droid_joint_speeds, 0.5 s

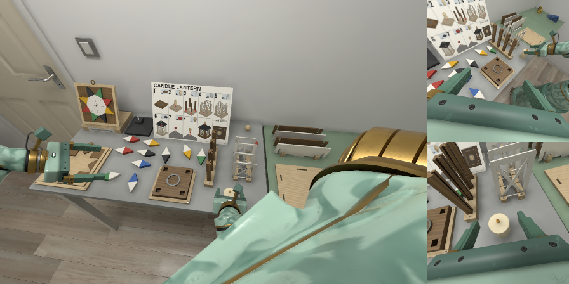R joints -25 11 -23 107 -30 -81 -71, 283 -286 888, 55 -55 -63, -71 -71 0, 80. L joints 62 12 -53 38 -103 94 -119, 557 44 1084, -14 -81 -58, -98 17 -1, 110. Torso joints 509. Base. Head -38 49. Camera 84 -48 1544, 52 -40 -76, -61 -79 0

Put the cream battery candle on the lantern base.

[0.05, 0.01, 0.01, -0.10, -0.02, 0.05, 0.05, 0.27, 0.00, 0.00, 0.00, 0.00, 0.00, 0.00, 0.00, 0.00, 0.000, 0.000, 0.000, 0.000, 0.00, 0.00]
